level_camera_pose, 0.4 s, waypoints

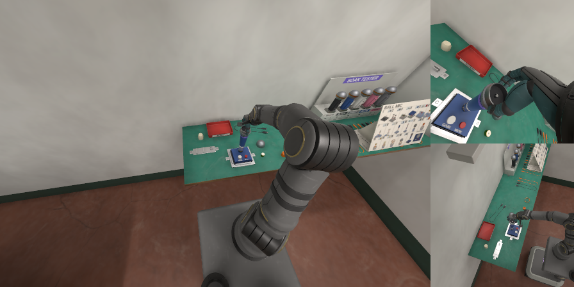R 161 540 538, 0 100 0, -4 0 100, 46, tips 12 8 104, 21 66 105, 6 66 105. Base. Camera 1558, 0 78 63, 100 0 0
R540635384500600500496500600046t500500500i500500500m500500500 B500500500

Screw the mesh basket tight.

R540635384500600500548500588031t501506500i499496500m500495499
